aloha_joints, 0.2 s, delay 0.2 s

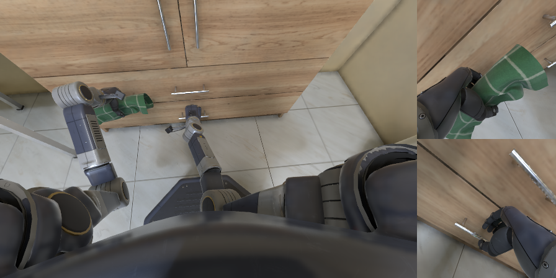R joints 107 -36 -106 55 -86 -19 57, 573 45 224, 38 0 -93, 93 0 38, 26, tips 15 26 124, 21 67 125, 4 67 125, -13 67 121, -28 70 110. L joints 36 26 -20 94 18 -82 -11, 534 323 380, 0 0 -100, -100 0 0, 41, tips 18 -14 124, 21 -70 126, 4 -68 125, -13 -68 122, -28 -67 110. Torso joints 86. Base. Head -5 64. Camera 94 -4 926, 43 -4 -90, -9 -100 0
[0.624, 0.458, -0.352, 1.636, 0.307, -1.427, -0.199, 0.42, 0.018, -0.014, 0.124, 0.021, -0.070, 0.126, 0.004, -0.068, 0.125, -0.013, -0.068, 0.122, -0.028, -0.067, 0.110, 1.859, -0.620, -1.850, 0.963, -1.504, -0.328, 0.995, 0.27, 0.015, 0.026, 0.124, 0.021, 0.067, 0.125, 0.004, 0.067, 0.125, -0.013, 0.067, 0.121, -0.028, 0.070, 0.110, 0.086, 0.000, 0.000, 0.000, -0.089, 1.118]

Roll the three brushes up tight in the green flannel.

[0.616, 0.453, -0.369, 1.654, 0.260, -1.425, -0.193, 0.26, 0.016, -0.035, 0.121, 0.021, -0.060, 0.123, 0.004, -0.064, 0.124, -0.012, -0.065, 0.121, -0.028, -0.066, 0.109, 1.857, -0.688, -1.710, 0.936, -1.691, -0.254, 1.049, 0.27, 0.015, 0.026, 0.124, 0.021, 0.067, 0.124, 0.004, 0.068, 0.125, -0.013, 0.067, 0.121, -0.028, 0.070, 0.110, 0.086, 0.000, 0.000, 0.000, -0.089, 1.118]
